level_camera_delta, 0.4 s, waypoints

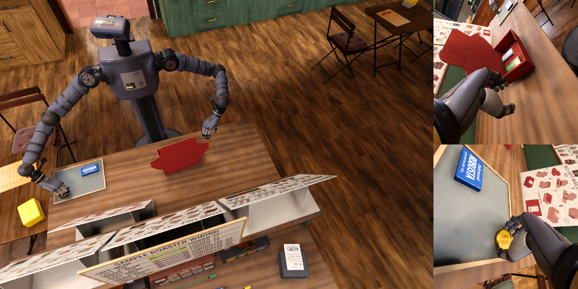R -904 1357 600, 0 97 -25, 99 -3 -12, 47, tips 15 18 124, 21 80 125, 4 80 125, -12 74 122, -27 76 109. L -51 1245 935, 12 97 -19, 84 0 53, 45, tips 15 -17 124, 21 -77 125, 4 -76 125, -12 -77 122, -28 -80 109. Base. Camera 1382, -1 82 57, 100 1 0

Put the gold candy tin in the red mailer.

R524466511500500500485t501515497i499490499m500493499r500499500l500500500 L500500500500500500501t500501501i500500501m500500500r500500500l500501500 B500500500
